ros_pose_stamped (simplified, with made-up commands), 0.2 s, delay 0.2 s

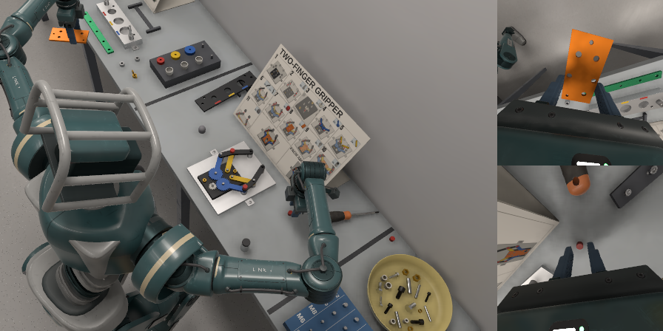R 469 -294 843, 0 0 -100, -71 -71 0, 28. L 414 644 920, -1 0 -100, 74 68 0, 58. Base. Camera -166 -463 1995, 47 27 -84, 65 -75 13
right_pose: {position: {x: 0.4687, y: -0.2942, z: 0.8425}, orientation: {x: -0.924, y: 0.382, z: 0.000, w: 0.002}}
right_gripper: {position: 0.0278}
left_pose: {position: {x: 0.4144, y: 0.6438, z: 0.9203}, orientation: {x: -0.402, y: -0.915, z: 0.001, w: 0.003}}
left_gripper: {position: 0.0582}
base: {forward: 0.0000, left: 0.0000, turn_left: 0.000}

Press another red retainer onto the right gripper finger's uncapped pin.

right_pose: {position: {x: 0.4657, y: -0.2899, z: 0.8192}, orientation: {x: -0.924, y: 0.382, z: 0.000, w: 0.001}}
left_pose: {position: {x: 0.4140, y: 0.6439, z: 0.9208}, orientation: {x: -0.402, y: -0.915, z: 0.000, w: 0.003}}
left_gripper: {position: 0.0482}
base: {forward: 0.0000, left: 0.0001, turn_left: 0.000}
